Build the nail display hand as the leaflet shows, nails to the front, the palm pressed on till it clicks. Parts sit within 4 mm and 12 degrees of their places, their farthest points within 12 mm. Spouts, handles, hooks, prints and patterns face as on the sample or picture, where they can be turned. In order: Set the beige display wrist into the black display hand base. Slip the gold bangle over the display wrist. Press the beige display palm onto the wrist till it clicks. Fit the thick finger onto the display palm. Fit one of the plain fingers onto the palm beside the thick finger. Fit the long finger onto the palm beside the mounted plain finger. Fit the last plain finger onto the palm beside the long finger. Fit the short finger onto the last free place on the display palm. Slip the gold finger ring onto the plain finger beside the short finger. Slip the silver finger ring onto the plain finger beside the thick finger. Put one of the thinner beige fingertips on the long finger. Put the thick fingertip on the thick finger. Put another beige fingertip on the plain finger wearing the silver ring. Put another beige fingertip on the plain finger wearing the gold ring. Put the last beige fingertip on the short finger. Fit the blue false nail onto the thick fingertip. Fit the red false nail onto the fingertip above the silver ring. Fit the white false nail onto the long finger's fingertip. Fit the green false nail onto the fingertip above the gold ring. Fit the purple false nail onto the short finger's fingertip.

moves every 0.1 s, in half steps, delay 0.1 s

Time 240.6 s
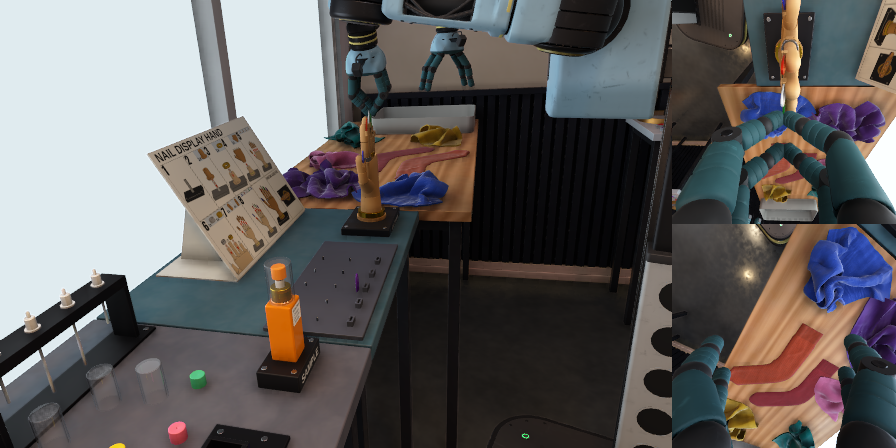C521 R576539613500600500404500472112t519434631i519566631m481566631r481434631e650497594 L519540538510597524404502529000t519505631i519493631m481495630r481505630e513487448

hold
hold
hold
L500502496
L500496496
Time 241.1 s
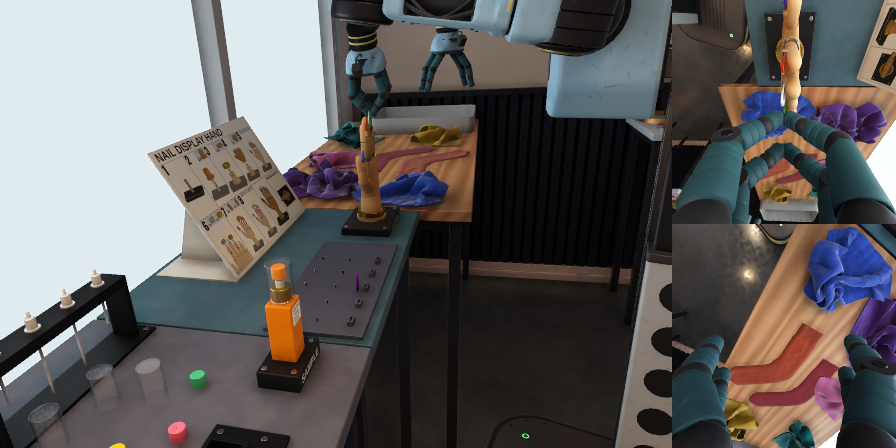C521 R576539613500600500404500472112t519434631i519566631m481566631r481434631e649497594 L519541538510597524404503529000t518505631i519494631m481495630r481505630e513487448

L500490496
L500486496
hold
hold
hold
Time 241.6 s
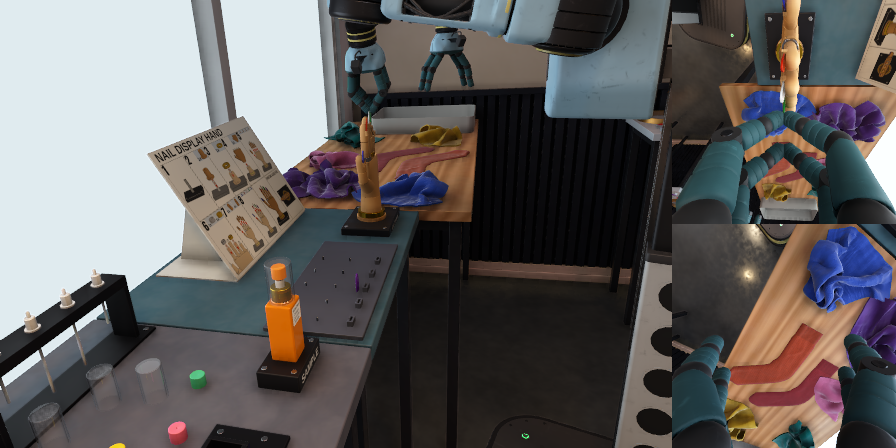C521 R576539613500600500404500472112t519434631i519566631m481566631r481434631e650497594 L519539538510596524404503529000t519505631i519494631m481495630r481505630e513486448

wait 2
L500500496500500502500
L500502494502500504500
L500504494
L500508494
L500510496
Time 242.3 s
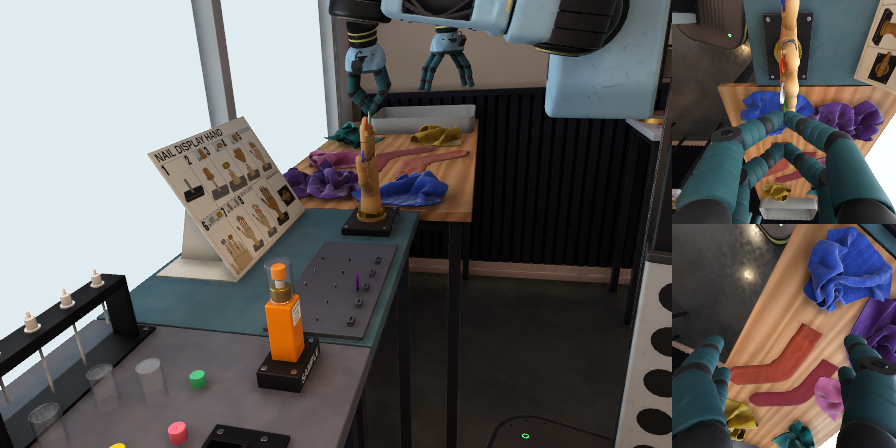C521 R576539613500600500404500472112t519434631i519566631m481566631r481434631e650497594 L519539538509597525404502529000t519505631i519494631m481495630r481505630e513486447

L500510498
L502506498
hold
hold
hold
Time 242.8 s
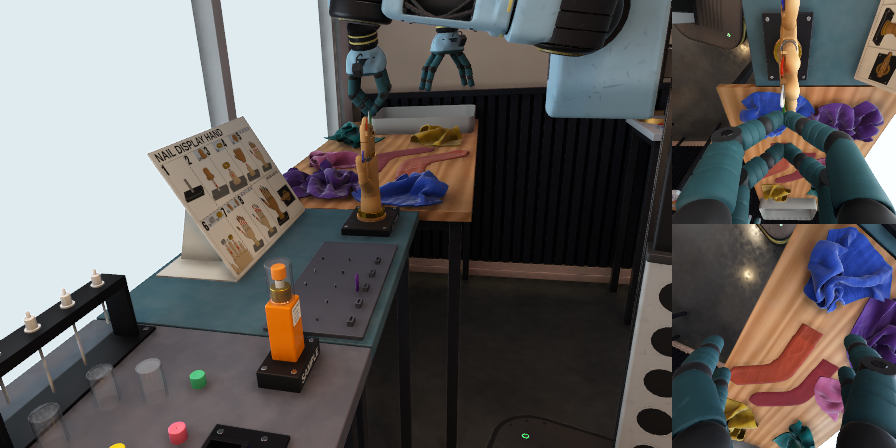C521 R576539613500600500404500472112t519434631i519566631m481566631r481434631e650496594 L519540538509596525404501529000t519505631i519494631m481495630r481505630e513487447

L500506498498500500500
L500510500
hold
hold
L500508496
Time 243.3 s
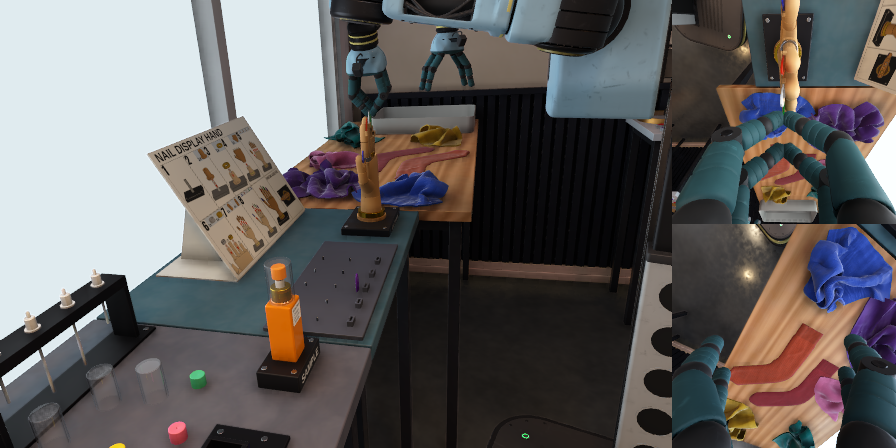C521 R576539613500600500404500472112t519434631i519566631m481566631r481434631e650497594 L519541538508597524404501529000t519505631i519494631m481495630r481505630e513487448

L500508496
hold
hold
L500514498
L500520498500500498500
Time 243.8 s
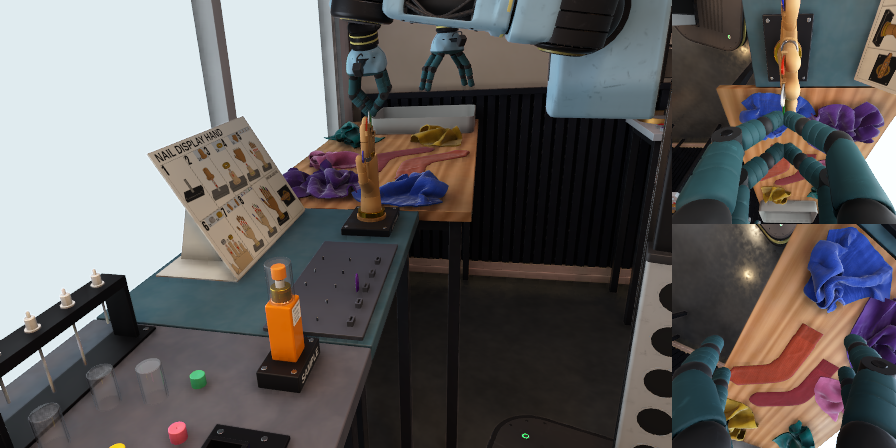C521 R576539613500600500404500472112t519434631i519566631m481566631r481434631e649497594 L519541538508597524404501529000t518505631i519494631m481495630r481505630e513487448

L500526498
L500530498498502498500t500480488
L498530496
hold
hold
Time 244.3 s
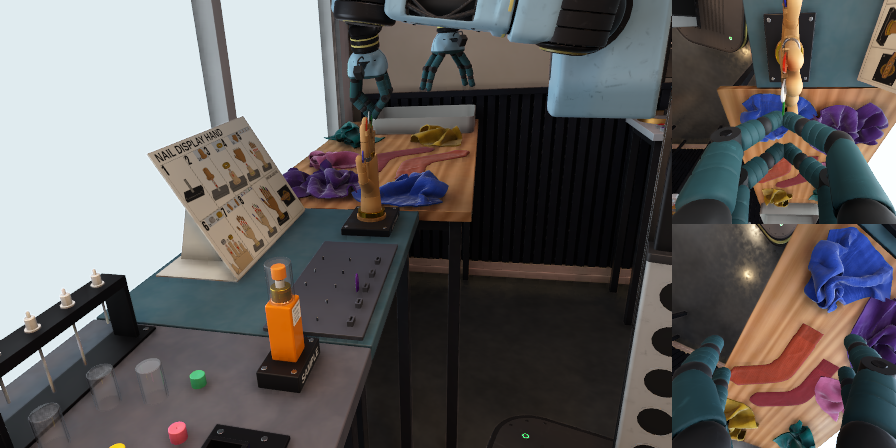C521 R577539613500600500404500472112t519434631i519566631m481566631r481434631e649496594 L520542539509597522405502530000t518504630i519493631m481495630r481505630e513487450

L496520492
hold
L496518492
L496514492
L496508492
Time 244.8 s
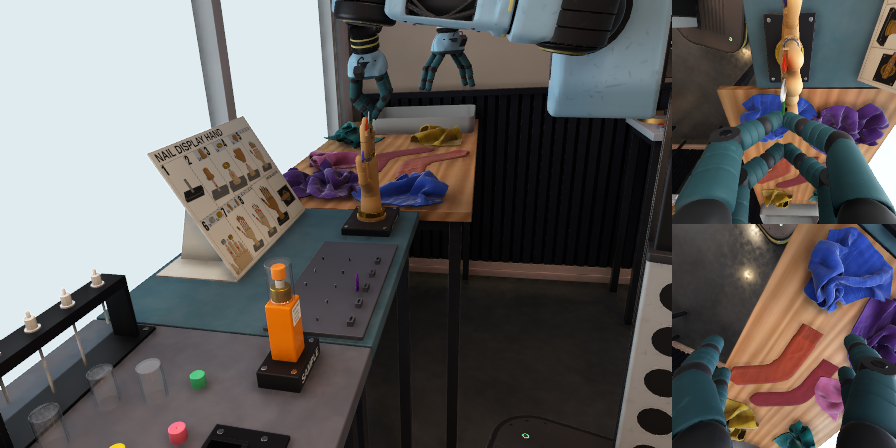C521 R577539613500600500404500472112t519434631i519566631m481566631r481434631e649496594 L520543539509597522405502530000t518504630i519493631m481495630r481505630e513488450

L496504492
L496502492
L498502494
hold
L500506498502500500500
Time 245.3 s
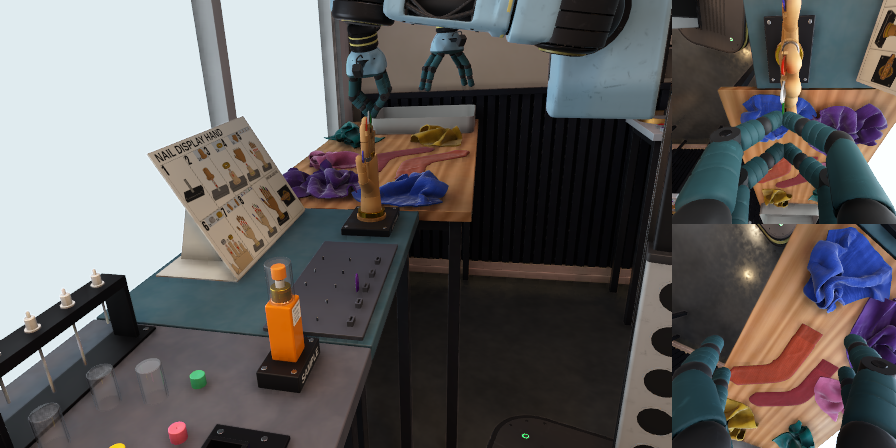C521 R576539613500600500404500472112t519434631i519566631m481566631r481434631e649497594 L519542538509597522404502530000t518504630i519493631m481495630r481505630e513487449

hold
hold
L500502496
L500498496
L500494496
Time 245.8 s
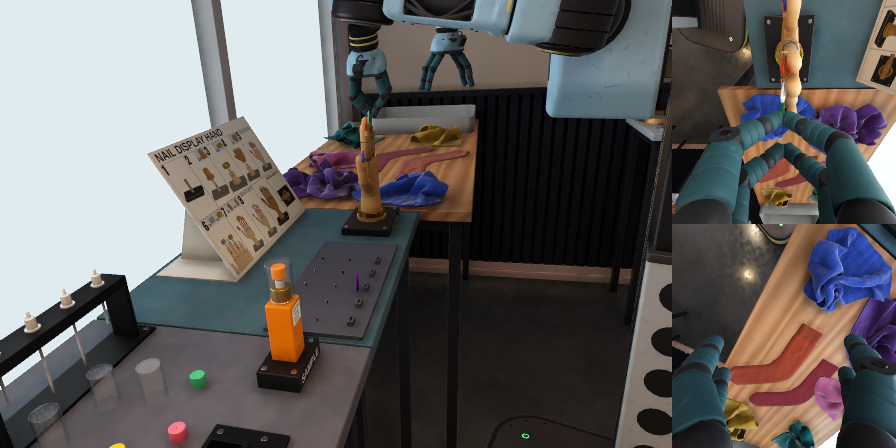C521 R576539613500600500404500472112t519434631i519566631m481566631r481434631e649497594 L519541538509597522404502529000t518505630i519493631m481495630r481505630e513487449

L500492498
L500490498
L502490498
hold
L502494496
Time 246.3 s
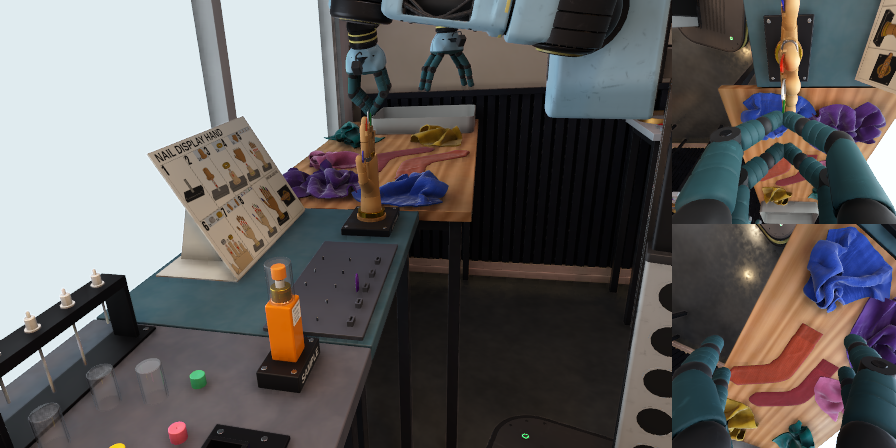C521 R576539613500600500404500472112t519434631i519566631m481566631r481434631e650497594 L519540539509597523404502530000t519505630i519493631m481495630r481505630e513486449

hold
hold
hold
L500500496496500502500
L500500498490502502500
L500502498486502504500
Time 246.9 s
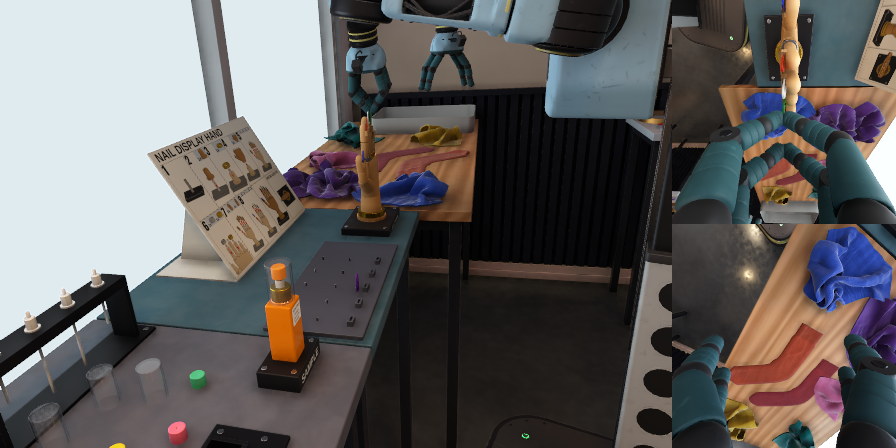C521 R576539613500600500404500472112t519434631i519566631m481566631r481434631e650497594 L519539538509597522405502530000t518505630i519493631m481495630r481505630e514486449

L500504498484502504500
L500504498
hold
L500502498
L500502498
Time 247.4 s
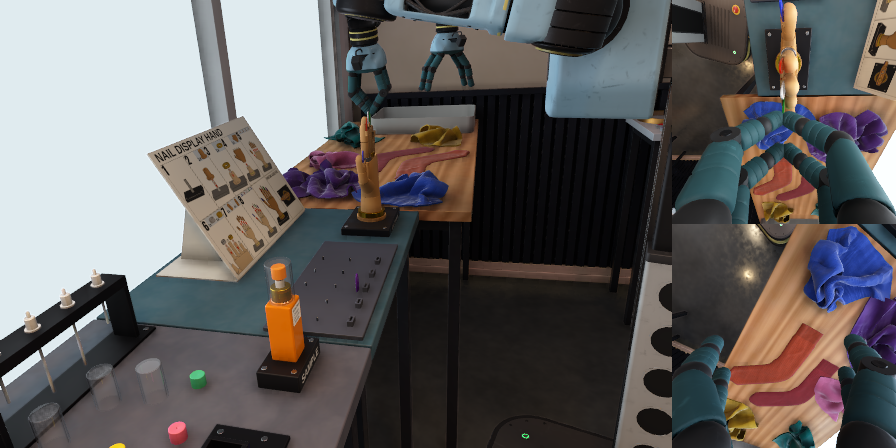C521 R576539613500600500404500472112t519434631i519566631m481566631r481434631e650497594 L519540539507599513405503530000t518505630i519493631m481495630r481505630e516485454

L502504498
L502502500
L502502500
L502502500
L502502498506500498500
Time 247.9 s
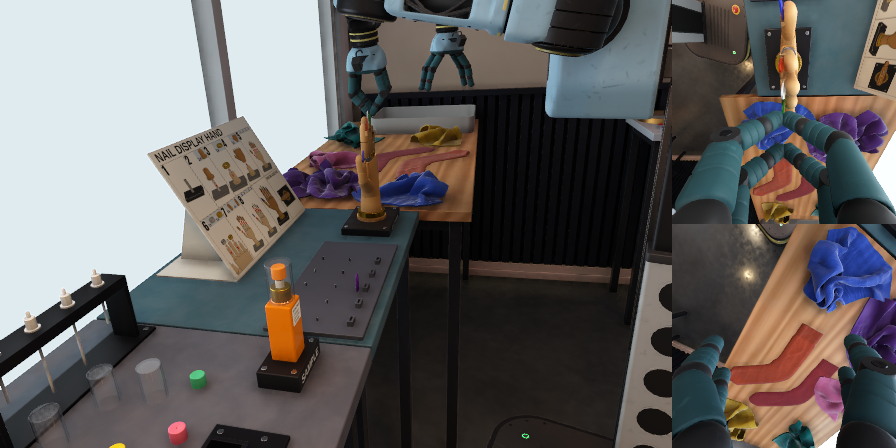C521 R576539613500600500404500472112t519434631i519566631m481566631r481434631e650497594 L519541539507599513405503530000t518505630i519493631m481495630r481505630e516486454

L500502494512500496500
L498500490518500495500
L498500486520500495500
L498500486520500495500i501531480
L500500488518500493500
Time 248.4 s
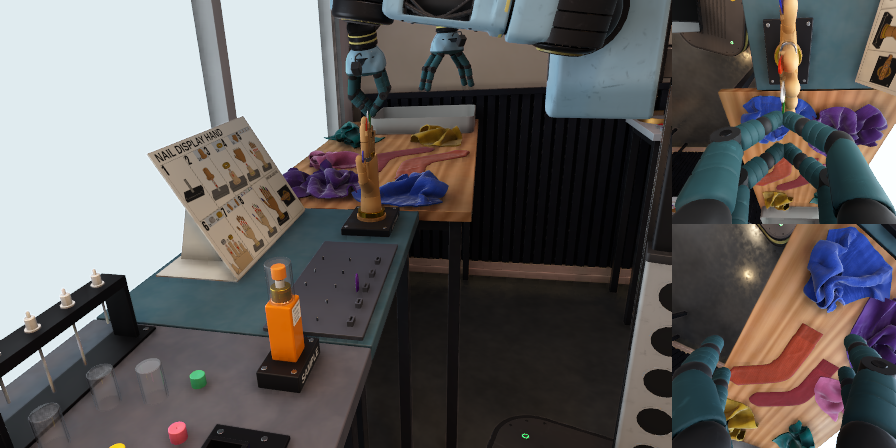C521 R576539613500600500404500472112t519434631i519566631m481566631r481434631e650497594 L519541538509597522405502530000t518505630i519493631m481495630r481505630e513487449

hold
L500500494506500498500i501531480
Li501531480
Li501531480
Li501531480
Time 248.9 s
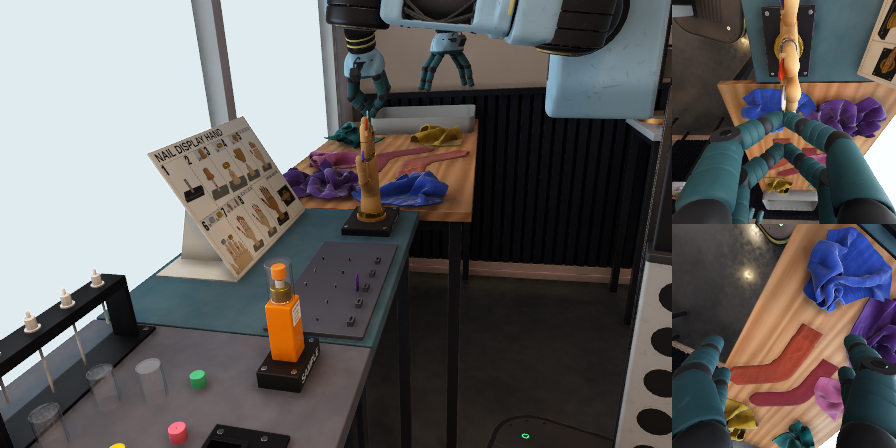C521 R576539613500600500404500472112t519434631i519566631m481566631r481434631e650497594 L518541537511595529405502530000t518505630i519493631m481495630r481505630e511488444

Li501531480
L500502496502500500500i501531480
L500506496504500498500i502531480
L500508494506500498500i502531480
L500510494506500498500i502531480
L500510494i502531480
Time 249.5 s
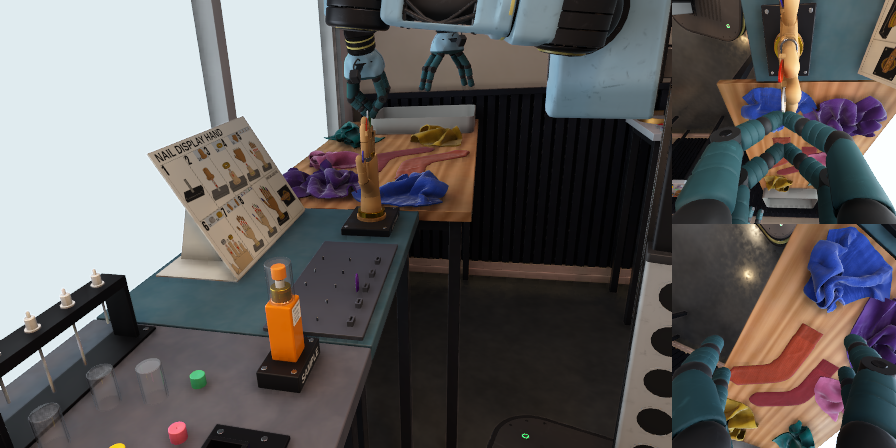C521 R576539613500600500404500472112t519434631i519566631m481566631r481434631e650497594 L518542537512594531405502530000t518505630i519493631m481495630r481505630e511489443

L500510498i502531480
L502508500498500500500i502531480
L502508504494500500500i502531480
L502508506492500500500i502531480
L500508508490500500500i502531480
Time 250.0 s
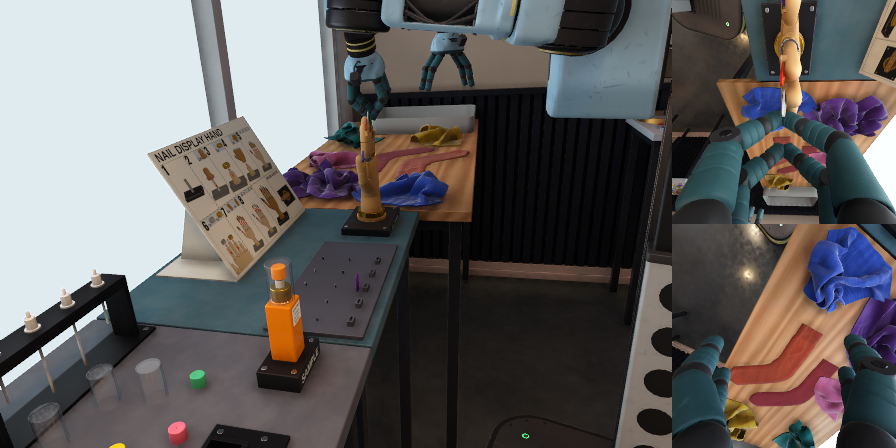C521 R576539613500600500404500472112t519434631i519566631m481566631r481434631e650497594 L519542537512594531405502530000t518504630i519493631m481495630r481505630e511489443

L502508506i502532480
Li502532480
Li502532479
Li502532479
Li502532479
Li502532479
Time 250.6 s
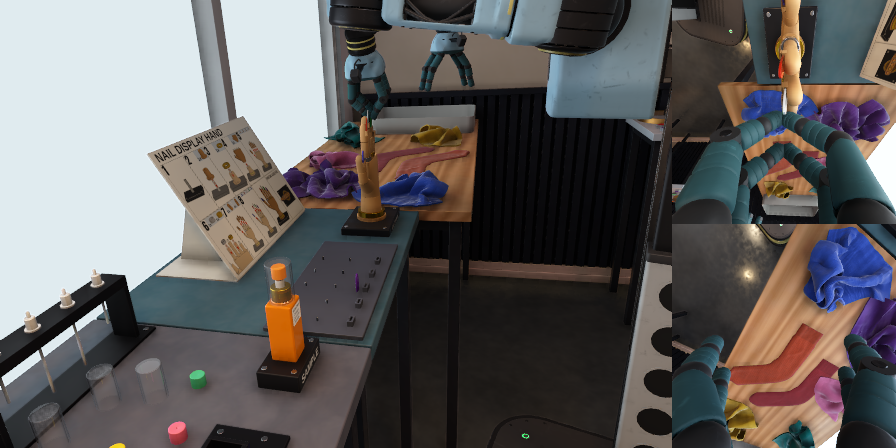C521 R576539613500600500404500472112t519434631i519566631m481566631r481434631e649497594 L519542538512596527405503530000t518504630i519493631m481495630r481505630e512489447

L500504498i502532479
L500502498t500486492i502525485m500521487r500479487
Lt500495498i501509496m500508496r500493496
Lt500501500i500499500m500499500r500501500
Lt500503500i500497500m500497500r500503500
Lt500505500i500496500m500496500r500504500
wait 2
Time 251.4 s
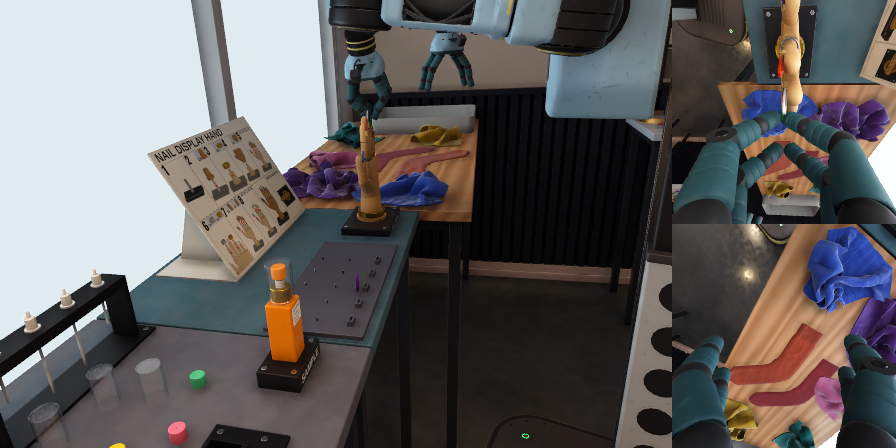C521 R576539613500600500404500472112t519434631i519566631m481566631r481434631e650497594 L519542539512596527405504530002t518507629i519489632m481491630r481509630e512489447

Lt500504501
L500498496
L500486496
L500470496t500506502i500498500m500497500r500503500
L500452488t500504501
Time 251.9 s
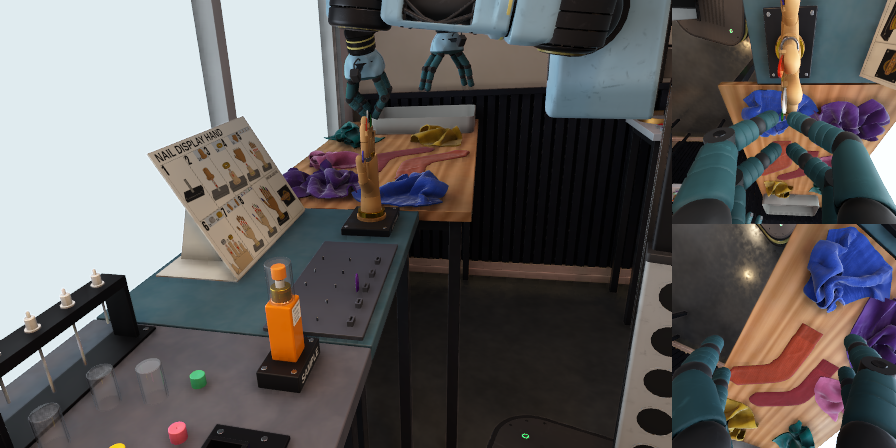C521 R576539613500600500404500472112t519434631i519566631m481566631r481434631e650497594 L519541538512596527405504530007t518511630i519487632m481490630r481510630e512489447

L497444474m500497501r500503501
L494452446m500498500
L490470420500502502500r500502500
L485496392498504502500m500499500r500501500e485492404
L482518376498506502500
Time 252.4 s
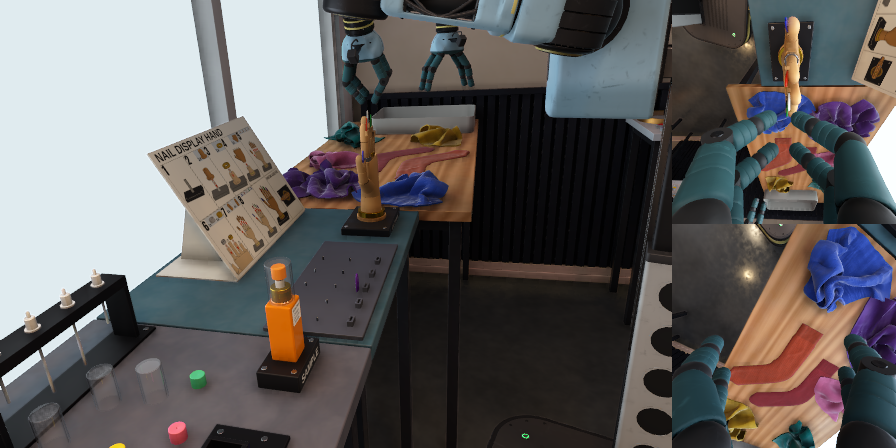C521 R576539613500600500404500472112t519434631i519566631m481566631r481434631e650497594 L517532529511596527405503531013t518514631i519485632m481487631r481514631e511485439

L482536370
L482546370498504500500
L482554372498504500500
L482562374496506502500
L482568376
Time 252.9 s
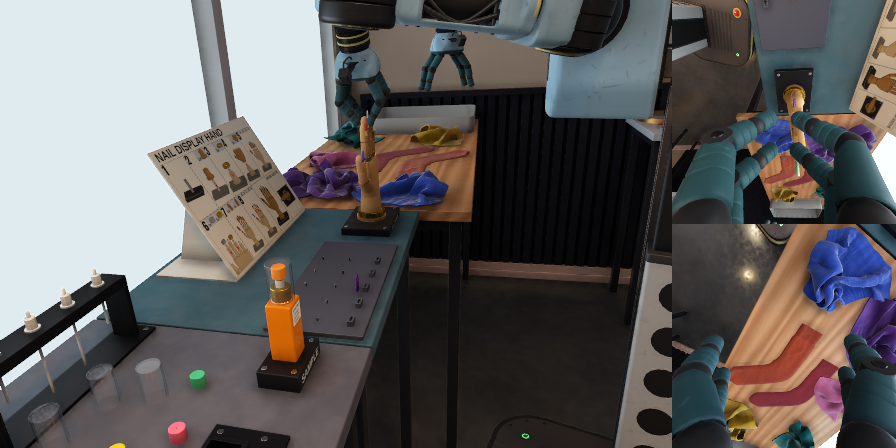C521 R576539613500600500404500472112t519434631i519566631m481566631r481434631e650496594 L513541503511596527406502533013t518514631i519485632m481486631r481514631e510488414

L484570378496506502500
L484574380
L486576384498504502500
L485580388498504502500
L487584392
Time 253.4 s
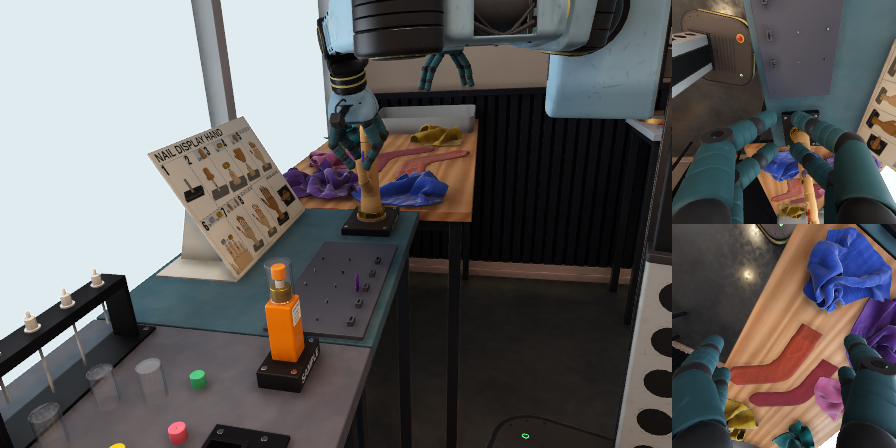C521 R576539613500600500404500472112t519434631i519566631m481566631r481434631e650496594 L509557477511596525407501537013t518514631i519485632m481486631r481514631e518496390

L487590396498504500500
L487594402498504502500
L489598414
L492596428498502502500
L495580452
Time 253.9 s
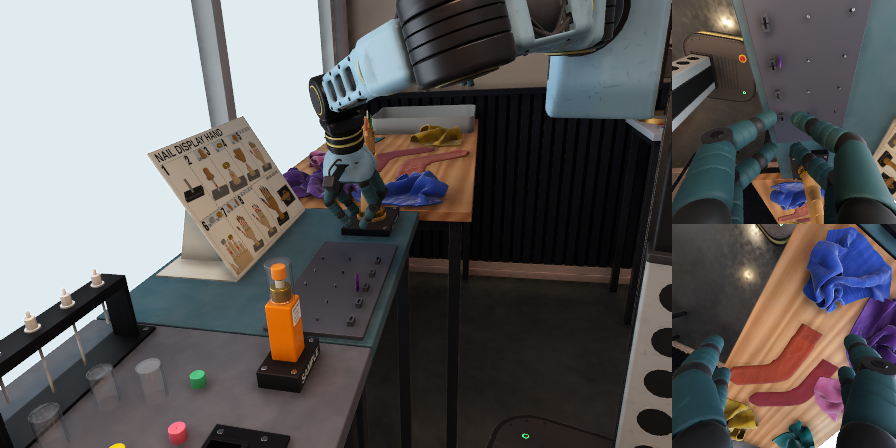C521 R576539613500600500404500472112t519434631i519566631m481566631r481434631e649496594 L506577456511596524408500539013t518514631i519485632m481486631r481514631e529501376

L497560472m500499500
L500532488
L502514496
hold
hold
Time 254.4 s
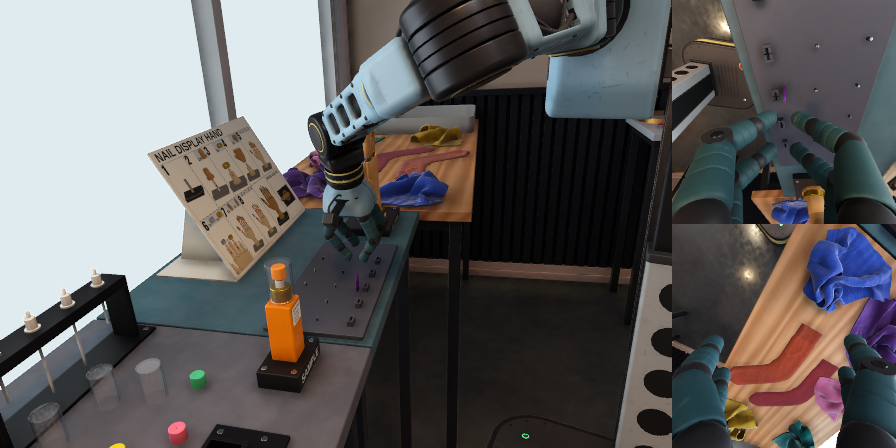C521 R576539613500600500404500472112t519434631i519566631m481566631r481434631e649496594 L505587451510597524408500539013t518514631i519485632m481485631r481514631e530503375

hold
hold
hold
L502500502
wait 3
L502510498
L502520498
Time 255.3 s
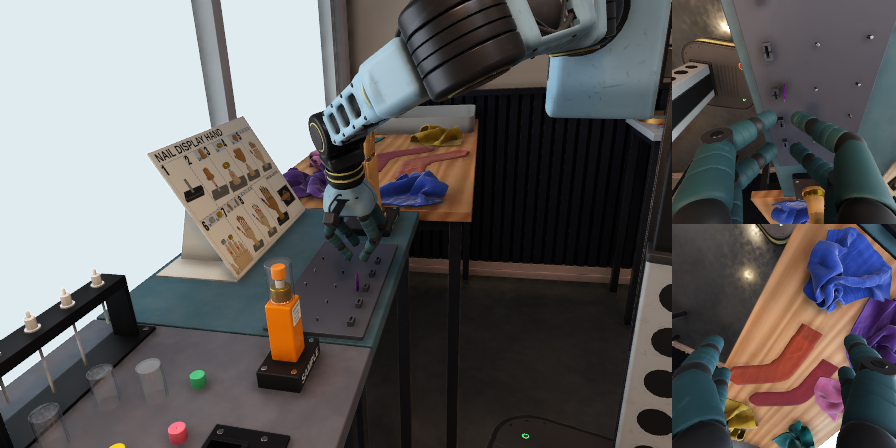C521 R576539613500600500404500472112t519434631i519566631m481566631r481434631e649496594 L505587452510597524408500539013t518514631i519485632m481485631r481514631e530503375

L500532498500502500500
L500538500
L500536500e483502517
L502530500
hold
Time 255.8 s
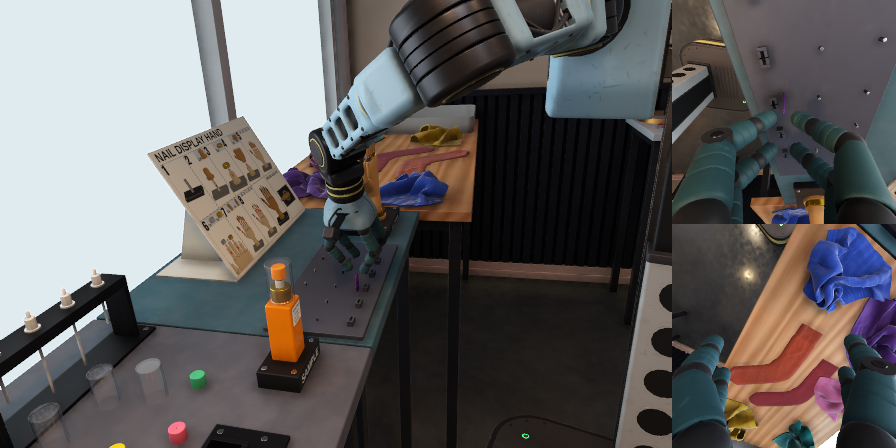C521 R576539613500600500404500472112t519434631i519566631m481566631r481434631e649496594 L505593452511597524408501540013t518514631i519485632m481485631r481514631e528504377

hold
hold
L502500498t500496500i500506499m500504500r500495500
hold
Lt500496500i500506499m500504500r500495500
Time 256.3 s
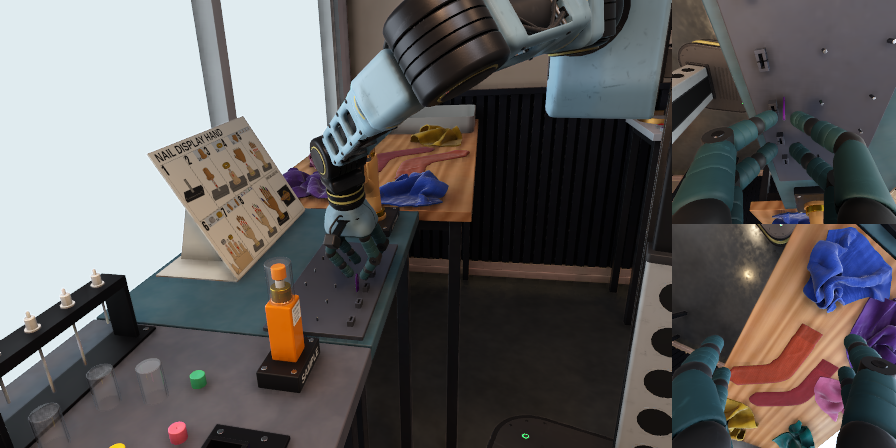C521 R576539613500600500404500472112t519434631i519566631m481566631r481434631e649496594 L505596452511597524408500540009t518512631i519488631m481487631r481512631e527504378

Lt500496500i500505500m500504500r500495500
Lt500496500i500504500m500504500r500495500
Lt500496500i500504500m500504500r500495500
Lt500501500i500499500m500504500r500497500
Lt500497499i500506498m500504498r500495498
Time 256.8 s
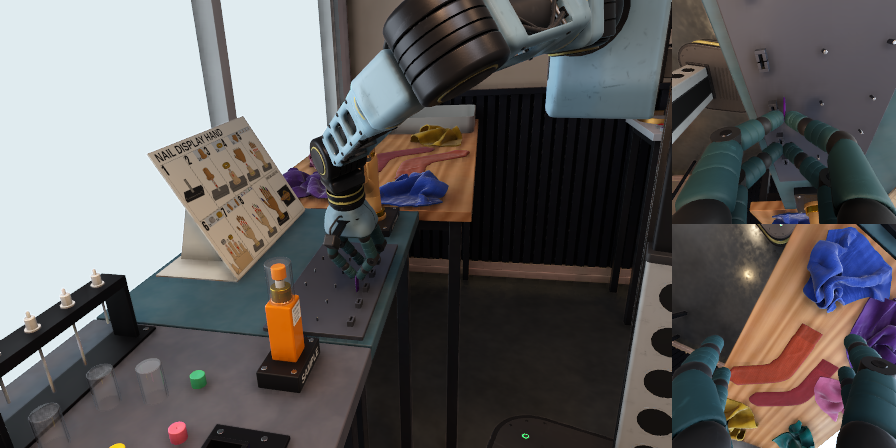C521 R576539613500600500404500472112t519434631i519566631m481566631r481434631e649496594 L505596452511597524408500540000t518508631i519492632m481492631r481506631e527504378

Lt500489495i500518491m500516492r500484491
Lt500481490i500527483m500526484r500474483
Lt500480488i500529480m500528481r500471480
Li500529480m500528481
hold
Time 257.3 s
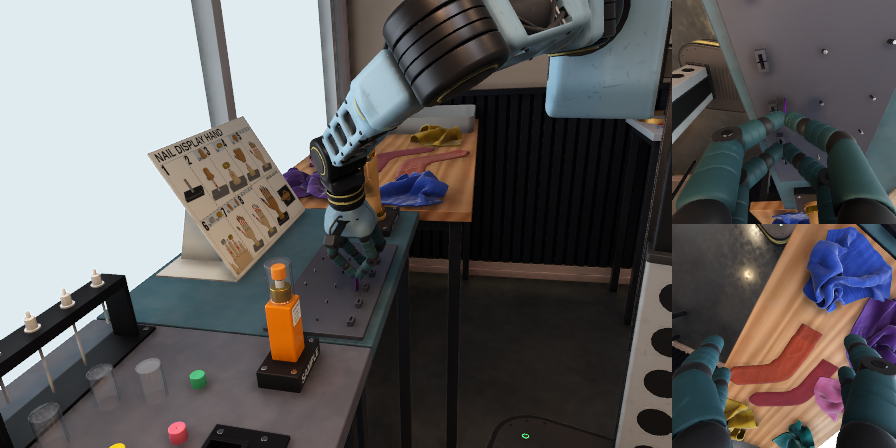C521 R576539613500600500404500472112t519434631i519566631m481566631r481434631e649496594 L505596452511597524408500540000t518506630i519494631m481494630r481504630e527504378

hold
L502490500
L502478502
L508460514
L515446530500498500500
L526430555
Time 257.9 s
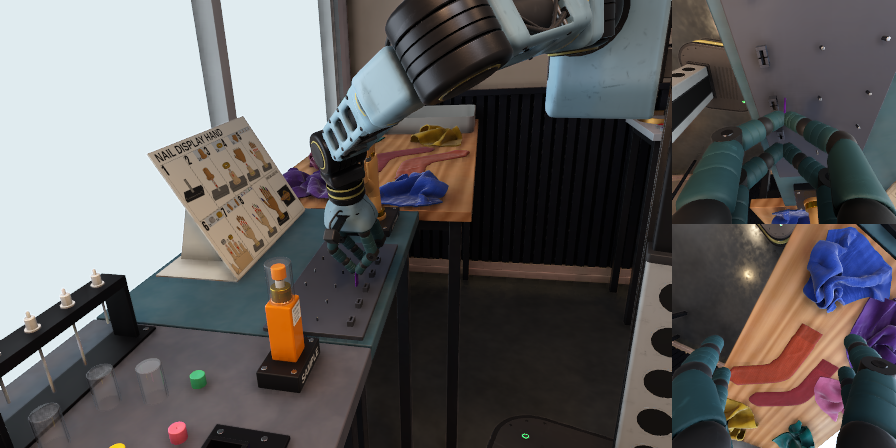C521 R576539613500600500404500472112t519434631i519566631m481566631r481434631e649496594 L506593452511597524408500540000t518506630i519494631m481494630r481504630e528504378

L534418575500498500500
L541412591500498500500
L543414597500496498500
L543416603500496498500
Re498500500 L543418603500496498500e448474580
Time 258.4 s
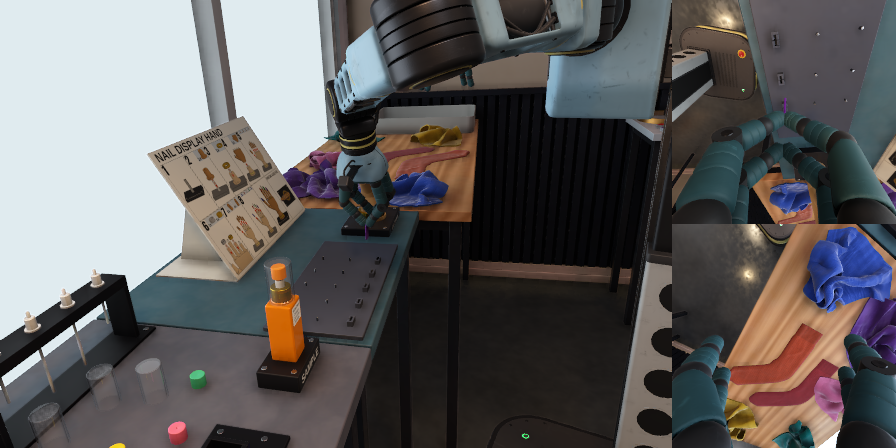C521 R576539613500600500404500472112t519434631i519566631m481566631r481434631e649496594 L512576468510597524408500538000t518506630i519494631m481494630r481504630e523502383

L543418605500496500500e449470592
L541420607502496500500e455466595
L541422609502496498500e461464605
L539424611502496498500e467468609
L537426611500496498500e476464617
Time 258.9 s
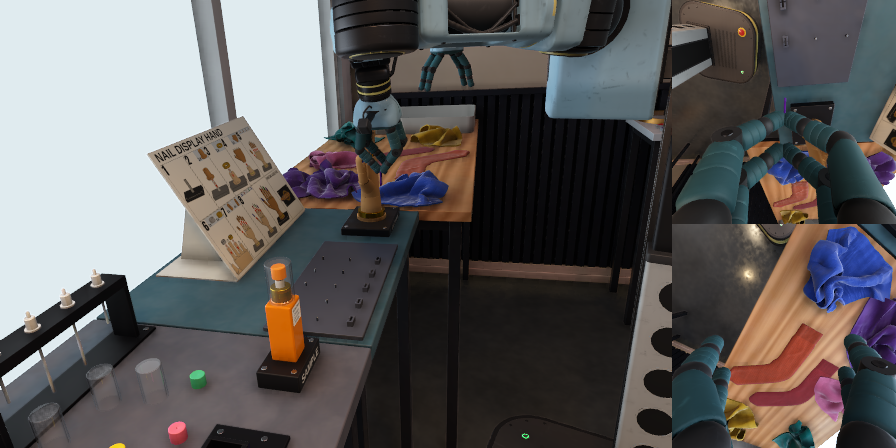C521 R576539613500600500404500472112t519434631i519566631m481566631r481434631e649497594 L521558492509597524406501535000t518506630i519494631m481494630r481504630e512495403

L536428613502496498500
L532434615502496500500
L530436619502494500500
L524442621502494500500
L516448624502494498500
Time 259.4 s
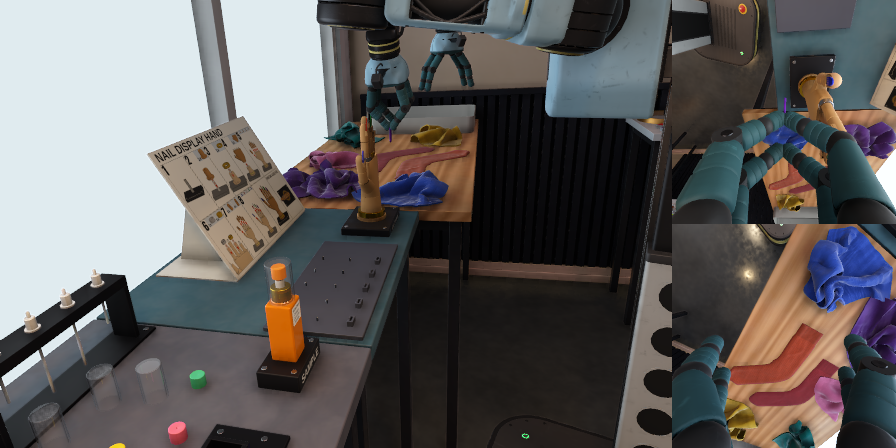C521 R576539613500600500404500472112t519434631i519566631m481566631r481434631e650496594 L528543517510597523405502532000t518506630i519494631m481494630r481504630e509488429

L500466614
L483486599502496500500
L464510571
L453528545
L455534519
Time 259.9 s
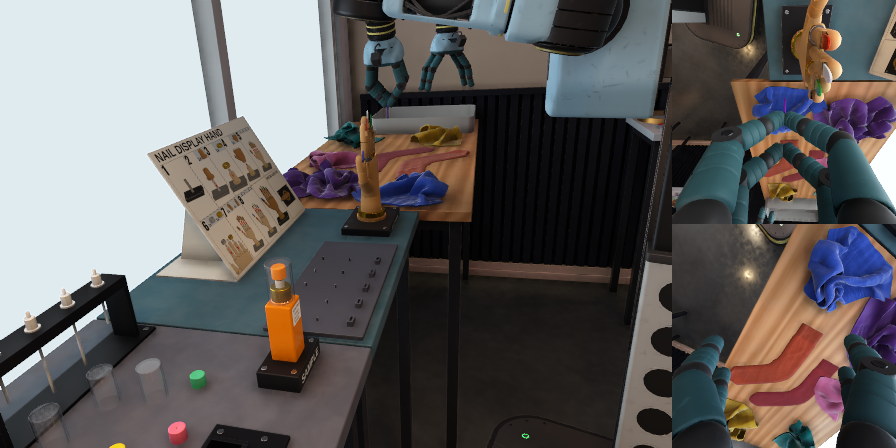C521 R576539613500600500404500472112t519434631i519566631m481566631r481434631e650496594 L529537540510597523404503529000t518506630i519494631m481494630r481504630e515486452

L464530505
L480518497
hold
hold
hold
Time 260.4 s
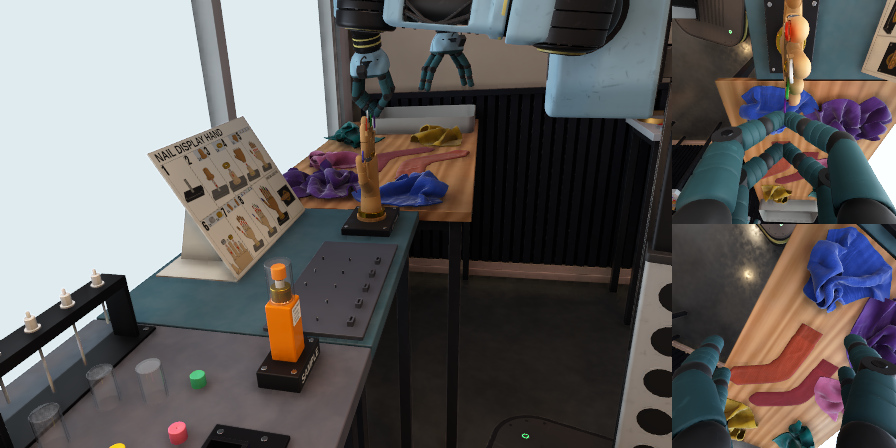C521 R576539613500600500404500472112t519434631i519566631m481566631r481434631e650496594 L521542544510597524404502529000t518506630i519494631m481494630r481504630e515489454

hold
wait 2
L500498496
L500498494
hold
hold
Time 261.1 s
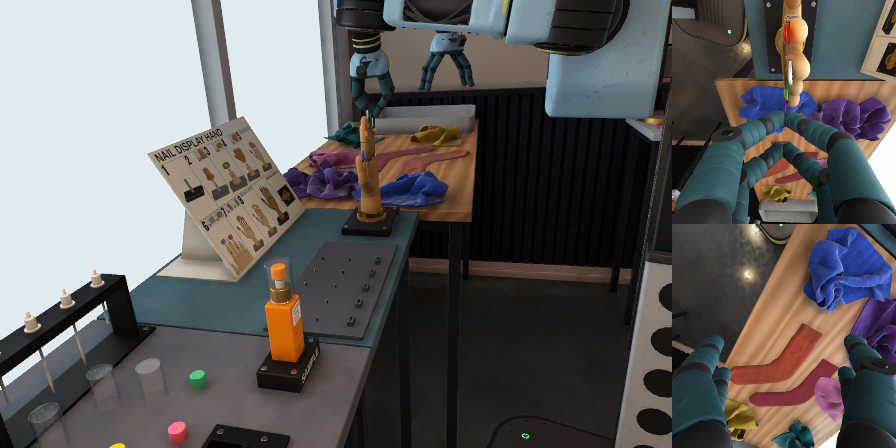C521 R576539613500600500404500472112t519434631i519566631m481566631r481434631e650496594 L521542544509597524404502529000t518506630i519494631m481494630r481504630e515489454

hold
L500502500490498500500
L498506504480496503500
L498508508474496507500
L500510508474498507500
L500508504482498507500
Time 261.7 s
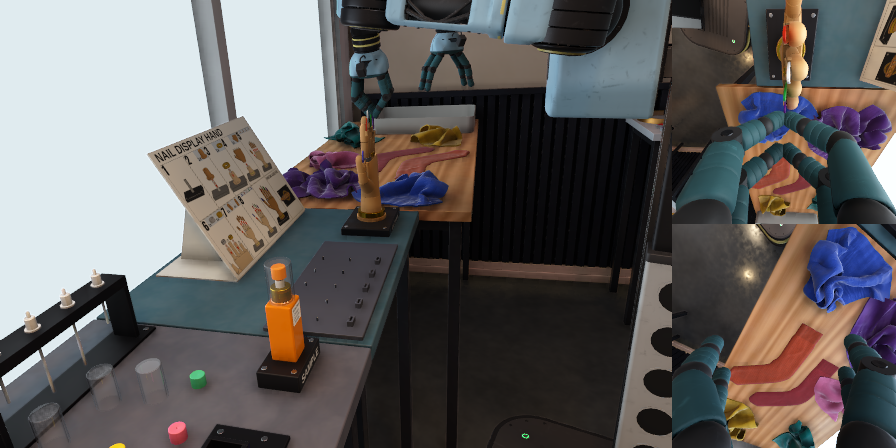C521 R576539613500600500404500472112t519434631i519566631m481566631r481434631e650496594 L521543544509598517404504527000t518506630i519494631m481494630r481504630e518489459

L502506500t500482490i500530480
L500502498498500502500
L500502498
hold
L502502500
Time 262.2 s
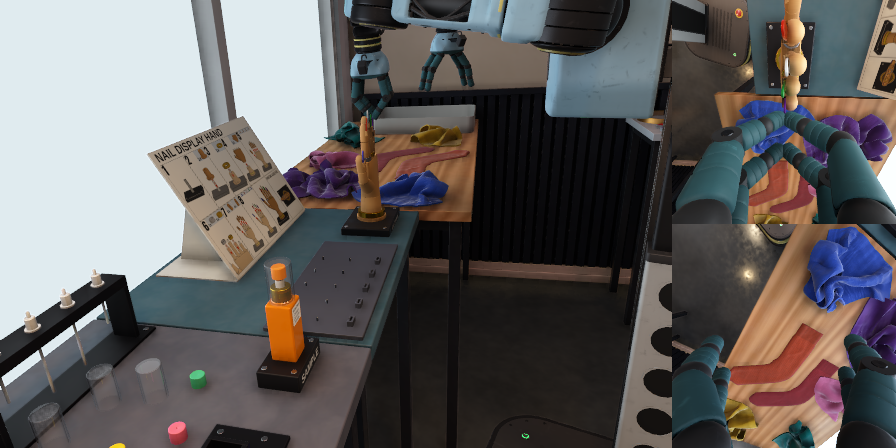C521 R576539613500600500404500472112t519434631i519566631m481566631r481434631e650496594 L520545545505600507404503526000t518506630i519494631m481494630r481504630e521489464

L502502500502500500500
L502502498504500498500
L500502494512500498500
L500500490518500495500
L498500486522500493500
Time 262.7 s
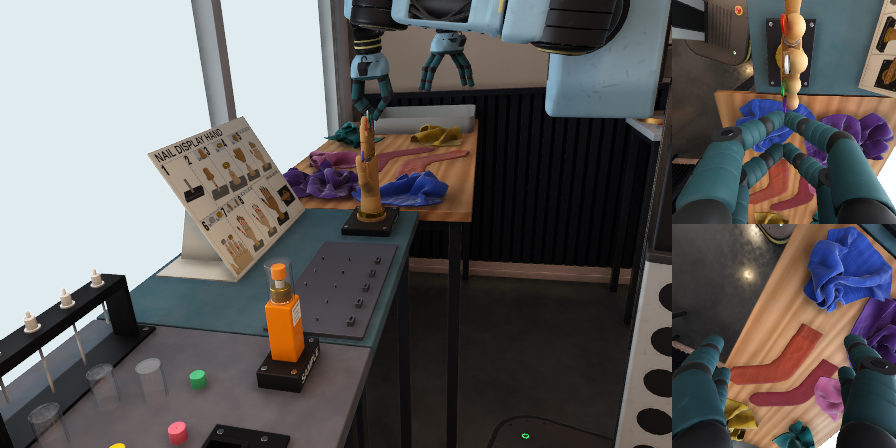C521 R576539613500600500404500472112t519434631i519566631m481566631r481434631e650496594 L521545546506599509404503526000t518506630i519494631m481494630r481504630e520489464

L498498484520500493500
L500498488514500496500
L500498492508500498500
hold
L502500498
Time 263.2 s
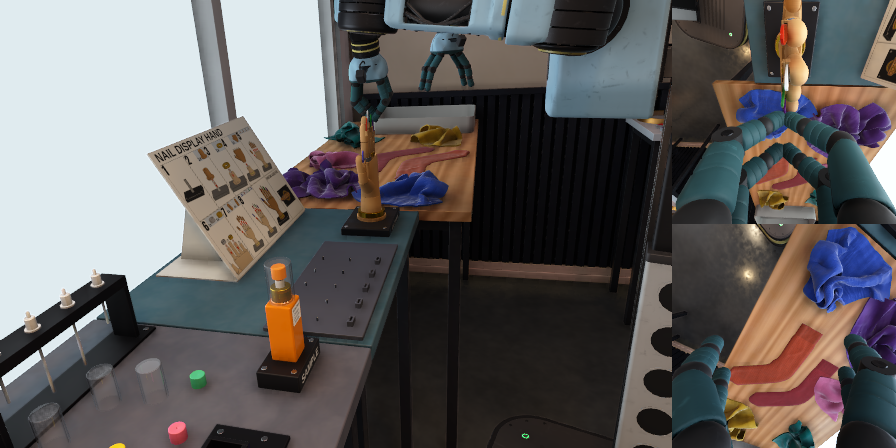C521 R576539613500600500404500472112t519434631i519566631m481566631r481434631e650496594 L520545544509597522404503527000t518506630i519494631m481494630r481504630e515490455

hold
hold
hold
L500502494502500500500
L500506494504500500500
